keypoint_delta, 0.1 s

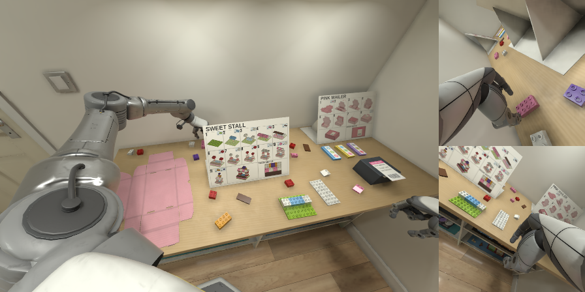R 576 494 191, 1 100 0, -15 0 99, 22, tips 14 24 134, 16 77 136, 7 47 80, -10 43 71. L -101 566 725, -1 98 20, -100 0 -5, 30, tips 13 -19 134, 16 -83 135, 7 -47 80, -11 -44 71. Base. Head 29 41. Camera 638, 0 66 75, 100 0 0

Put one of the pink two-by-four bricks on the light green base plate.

R500500500500500496499500505t500500500i500500499m500500499r500500500 L500505500496500500505500501t500500500m500500500r500500500 B500500500 E500500
